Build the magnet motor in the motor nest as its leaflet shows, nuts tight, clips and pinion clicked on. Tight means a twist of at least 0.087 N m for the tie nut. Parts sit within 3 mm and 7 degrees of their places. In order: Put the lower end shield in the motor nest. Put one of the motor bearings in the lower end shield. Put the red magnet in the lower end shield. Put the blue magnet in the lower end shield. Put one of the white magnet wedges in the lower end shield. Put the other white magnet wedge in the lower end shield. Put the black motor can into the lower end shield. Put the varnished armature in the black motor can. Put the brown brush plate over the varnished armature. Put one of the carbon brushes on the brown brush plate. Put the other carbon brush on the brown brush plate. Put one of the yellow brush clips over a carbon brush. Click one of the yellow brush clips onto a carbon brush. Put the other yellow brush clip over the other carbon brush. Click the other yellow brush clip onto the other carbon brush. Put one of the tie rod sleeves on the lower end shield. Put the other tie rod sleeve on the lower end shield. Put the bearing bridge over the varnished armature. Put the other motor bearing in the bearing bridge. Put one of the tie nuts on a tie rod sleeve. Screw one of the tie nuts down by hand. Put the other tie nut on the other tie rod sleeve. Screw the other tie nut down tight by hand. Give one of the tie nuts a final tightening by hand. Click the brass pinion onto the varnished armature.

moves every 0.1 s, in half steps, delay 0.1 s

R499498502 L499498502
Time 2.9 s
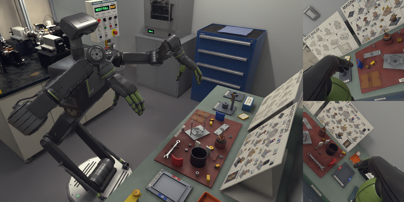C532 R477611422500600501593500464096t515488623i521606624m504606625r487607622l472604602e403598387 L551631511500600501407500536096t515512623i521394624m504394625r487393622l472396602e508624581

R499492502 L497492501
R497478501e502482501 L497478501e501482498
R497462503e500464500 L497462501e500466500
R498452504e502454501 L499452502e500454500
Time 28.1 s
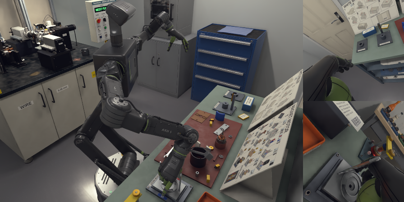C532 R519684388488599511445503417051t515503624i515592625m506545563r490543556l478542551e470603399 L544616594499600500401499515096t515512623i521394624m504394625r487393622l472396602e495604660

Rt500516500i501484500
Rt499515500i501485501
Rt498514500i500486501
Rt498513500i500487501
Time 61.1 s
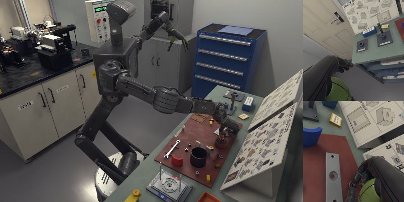C532 R601688464500600502599500515006t518531607i518560608m507544574r490540566l479539560e515610428 L545616594499600500401499515096t515512623i521394624m504394625r487393622l472396602e494603660

R498492499t500504498i500495498m500500497
R498486499i501495498m500500497r500500497l501501497
R498480499i501494498m500500497r500500497
R498480499m500500497l500500498
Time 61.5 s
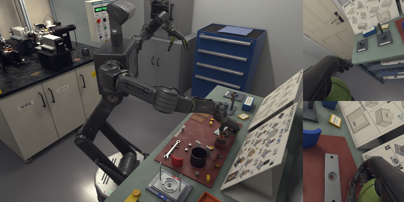C532 R601686464500600502599500515005t518532606i518561608m507544570r490540562l479540556e515609427 L545616594499600500401499515096t515512623i521394624m504394625r487393622l472396602e494603660

R496486498m500500497r500500497l500500498
R496494498
Rm500500497r500501497l500501498
hold
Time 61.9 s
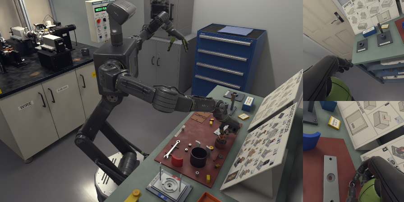C532 R601684464500600502599500515005t518532606i518560608m507544566r490540559l479540553e514608427 L545616594499600500401499515096t515512623i521394624m504394625r487393622l472396602e494603660

R498494499
R498470499i501494497m500501498r499501499l500501498
R498442499
R497416497
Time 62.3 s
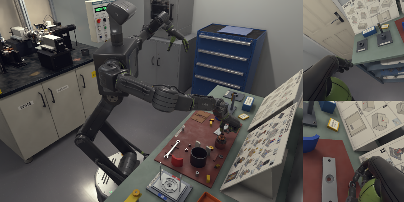C532 R601680464500600502599499515005t518532606i518560608m507544564r490541557l478541551e514607426 L545616594499600500401499515096t515512623i521394624m504394625r487393622l472396602e494603660

R492404494r500502499e483452484
R475404481e471448475
R459416463502502501500e455454462
R441446445502504501500e439472449
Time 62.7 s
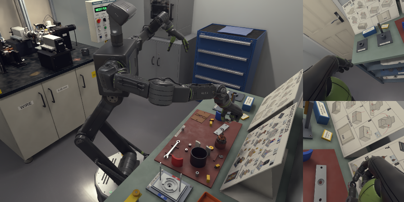C532 R598661462501600502599499515005t518532606i518560608m507545563r490543556l478542551e510597422 L545616594499600500401499515096t515512623i521394624m504394625r487393622l472396602e494604660

R428472433500506500500
R421492426500506500500
R421496426500506500500
R420500427501506503500
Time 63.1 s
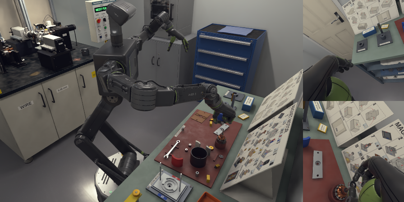C532 R583656448501600502599498511005t518532606i518560608m507545563r490543556l478542551e494594410 L544616594499600500401499515096t515512623i521394624m504394625r487393622l472396602e495604660

R422498428501504503500
R422500428499504502500
R421500430500506500500
R421498430500506500500
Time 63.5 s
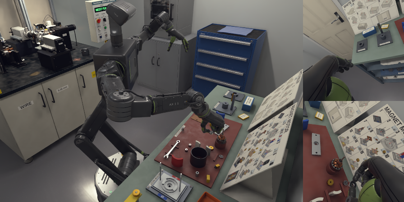C532 R566656432501600502600499507005t518532606i518560608m507545563r490543556l478542551e475598401 L545616594499600500401499515096t515512623i521394624m504394625r487393622l472396602e495604660

R422498428499506502500
R422498428499504502500
R422498428500504500500
R422498428500506500500
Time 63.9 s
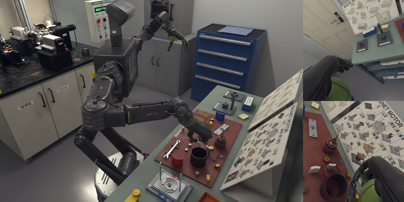C532 R549656416502600502600498503005t518532606i518560608m507545563r490543556l478542551e454603397 L544616594499600500401499515096t515512623i521394624m504394625r487393622l472396602e495604660

R421498430499506502500
R421498430499506502500e421536517
R423500429502506501500
R428512433502504501500
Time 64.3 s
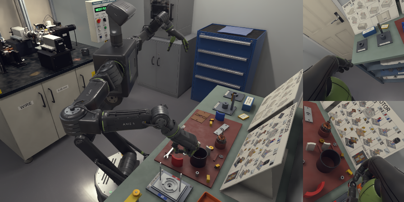C532 R533656401502600501600498498005t518532606i518560608m507545563r490543556l478542551e435610399 L544616594499600500401499515096t515512623i521394624m504394625r487393622l472396602e495604660

R431528437499504502500
R448548452499504502500
R466568468
R483580484e491510505
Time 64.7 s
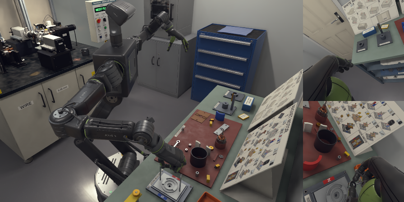C532 R520664388501600502600499496005t518532606i518560608m507545563r490543556l478542551e423615403 L544616594499600500401499515096t515512623i521394624m504394625r487393622l472396602e495604660

R493580495e500504500
R500566500498502499500e508500497
R499552502
R501526503
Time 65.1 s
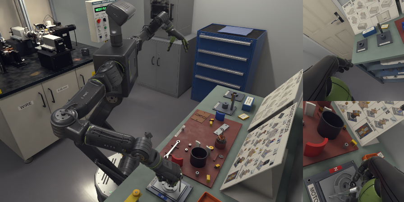C532 R519680387501600501600499495005t518532606i518560608m507545563r490543556l478542551e423616403 L544616593499600500401499515096t515512623i521394624m504394625r487393622l472396602e495604660

R499508502
hold
hold
hold
Rt499503499i501494496
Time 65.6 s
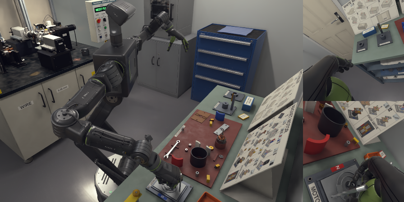C532 R519683387501600501600499494005t518532606i518560608m507545563r490543556l478542551e424616403 L544616594499600500401499515096t515512623i521394624m504394625r487393622l472396602e495604660

R503498503
hold
hold
hold
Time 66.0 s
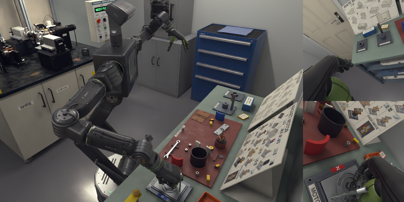C532 R519683387502600501600499494006t517531608i518559607m507545563r490543556l478542551e424616403 L544616594499600500401499515096t515512623i521394624m504394625r487393622l472396602e495604660

R501508503
R501514503
R499512502e506488496
R499506502e506486496
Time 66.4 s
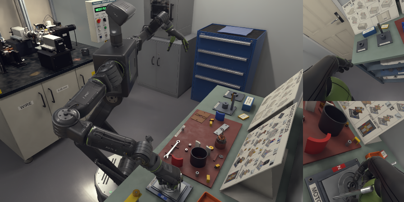C532 R519685387501600501600499494006t517531608i518559607m507545563r490543556l478542551e424615402 L544616594499600500401499515096t515512623i521394624m504394625r487393622l472396602e495604660

R502502501
hold
R499502502
Rt501504497i501495499
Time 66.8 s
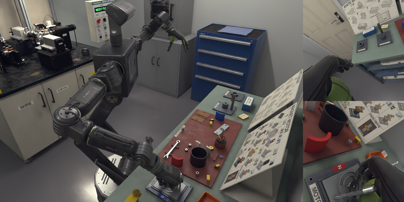C532 R519685387501600501600499494006t517531608i518559607m507545563r490543556l478542551e426613402 L544616594499600500401499515096t515512623i521394624m504394625r487393622l472396602e495604660

hold
R497498501
R498498499
hold
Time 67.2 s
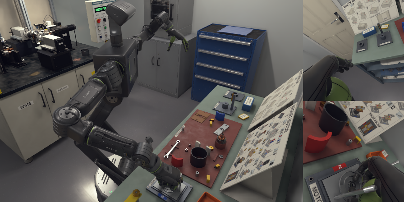C532 R519686387501600501600499494005t517532607i518560608m507545563r490543556l478542551e425613402 L544616594499600500401499515096t515512623i521394624m504394625r487393622l472396602e495604660

R502500501
hold
hold
R499502502
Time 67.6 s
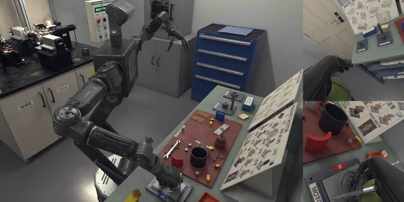C532 R519686387502600501600498494005t518532607i518560608m507545563r490543556l478542551e426613402 L544616594499600500401499515096t515512623i521394624m504394625r487393622l472396602e495604660

hold
R499500502500498500500
hold
R500502500500500500500
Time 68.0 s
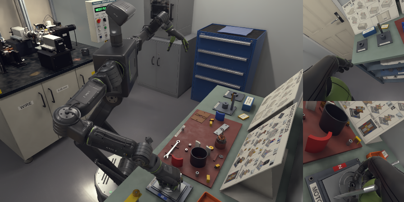C532 R519686387502600501600498495005t518532607i518560608m507545563r490543556l478542551e425613402 L544616594499600500401499515096t515512623i521394624m504394625r487393622l472396602e495604660

hold
hold
Rt500503498i500496498
Rt500501499i500499499
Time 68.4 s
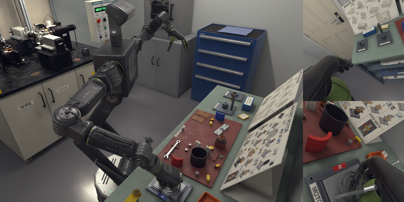C532 R519686387502600501600498495005t518532607i518560608m507545563r490543556l478542551e425613402 L544616594499600500401499515096t515512623i521394624m504394625r487393622l472396602e495604660

Rt500499500i500501500
Rt500496500i500503500
Rt500495501i500504500
hold
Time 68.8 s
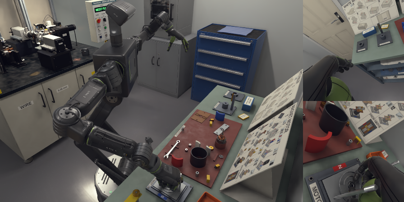C532 R519686387502600501600498495007t518530606i518561607m507545563r490543556l478542551e426613402 L544616594499600500401499515096t515512623i521394624m504394625r487393622l472396602e495604660

Rt500497501i500503501
Rt500497501i500503501
R497498501t500496501
R497490501i499503501
R500476500i499503501
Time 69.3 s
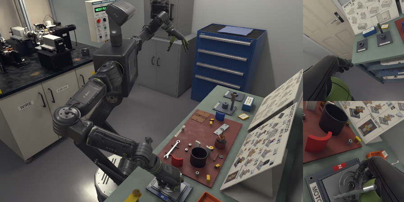C532 R519685387502600501600498495012t518527607i518564608m507545563r490543556l478542551e425613402 L544616594499600500401499515096t515512623i521394624m504394625r487393622l472396602e495604660

R502456501t500501500m500500502r500499501l500499501
R501440503i500501500m500499506r500500503
R499430502t500503499i500499499m500500506r500499504l500499504
R499426502m500500506r500497505l501499504
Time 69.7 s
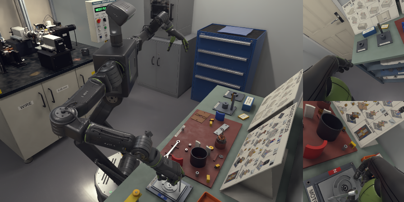C532 R519676387502600501600498495013t518527607i518566608m507544567r490543558l478541552e423614403 L544616594499600500401499515096t515512623i521394624m504394625r487393622l472396602e495604660

R500424500m500500505r500498506l501499506e494508504
R502428501m500499504
R502440501r500501503l500499504
R499456502m500500502r500500502l500500502
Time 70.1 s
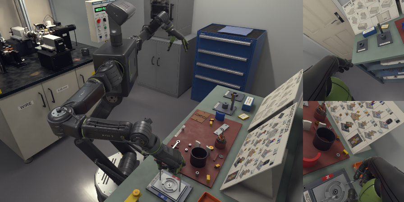C532 R519660387502600501600498495010t518529606i518565607m507543573r490540564l479539558e421615404 L544616594499600500401499515096t515512623i521394624m504394625r487393622l472396602e495603660

R499474502
hold
hold
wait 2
Ri500500501
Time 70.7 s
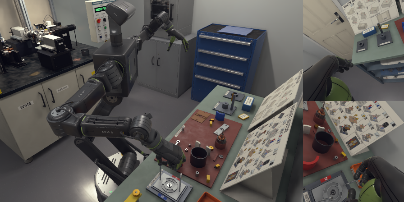C532 R519656387502600501600498495010t518529606i518565607m507544574r490540566l478539559e421614404 L544616594499600500401499515096t515512623i521394624m504394625r487393622l472396602e494604660

Rt500497504i499504506m499500504
Rt500487514i500516515m498505522
Rt501475518i501531516m498528544
Rt500467512i506531509m500552543
Rt498472503i505520501m502552526
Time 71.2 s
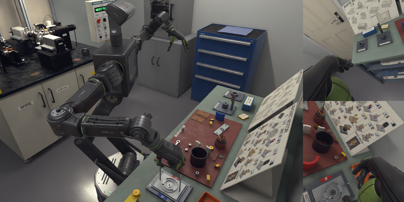C532 R519656387502600501600498495049t518510623i518592625m505557610r490540566l478539559e421614404 L544616594499600500401499515096t515512623i521394624m504394625r487393622l472396602e494604660

Rt497484499i504509499m501537507
Rt498493498m501517500
Ri501501500
Rt500499500
